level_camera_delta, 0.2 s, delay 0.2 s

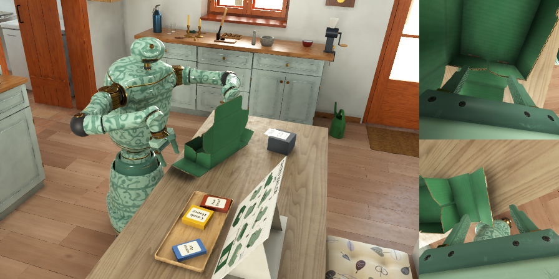R -139 796 1312, 30 95 11, -54 26 -80, 80. L 122 807 1618, -1 100 1, -79 -1 61, 79. Base. Camera 893, 2 47 88, 100 -4 0

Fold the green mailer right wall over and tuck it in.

R493531481508498495461 L503513499502500502502 B500500500
